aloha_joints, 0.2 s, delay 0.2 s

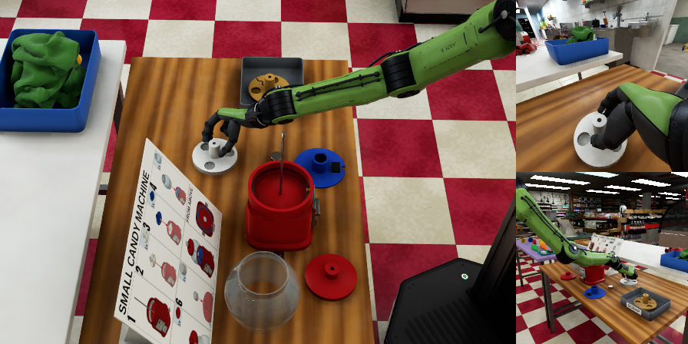R joints 16 33 56 -35 93, 573 -531 46, 56 11 -82, 19 -98 0, 44, tips 15 17 124, 24 76 125, 6 76 125, -10 40 66. Torso joints 748. Base. Camera 991 616 1406, -27 -58 -77, -91 41 1
[0.285, 0.570, 0.975, -0.613, 1.615, 0.46, 0.015, 0.017, 0.124, 0.024, 0.076, 0.125, 0.006, 0.076, 0.125, -0.010, 0.040, 0.066, 0.748, 0.000, 0.000, 0.000]

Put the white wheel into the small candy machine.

[0.283, 0.571, 0.976, -0.614, 1.617, 0.37, 0.015, 0.022, 0.124, 0.024, 0.072, 0.125, 0.006, 0.072, 0.125, -0.010, 0.040, 0.066, 0.748, 0.000, 0.000, 0.000]
